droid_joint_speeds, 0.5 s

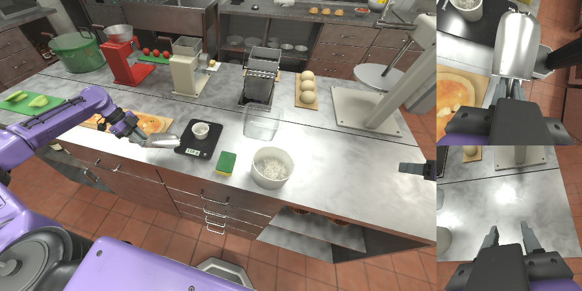R joints 163 14 -29 115 65 -25 -83, 524 -439 188, 61 6 -79, 9 -100 0, 50. L joints 88 83 82 86 -27 -96 -58, 467 430 78, 0 -54 -84, -99 -9 6, 17. Torso joints 804. Camera 123 22 613, 60 18 -78, 28 -96 0

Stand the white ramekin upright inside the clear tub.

[0.00, 0.00, 0.00, 0.00, 0.00, 0.00, 0.00, 0.47, -0.24, -0.06, 0.12, -0.24, -0.30, -0.01, -0.20, 1.00, 0.000]
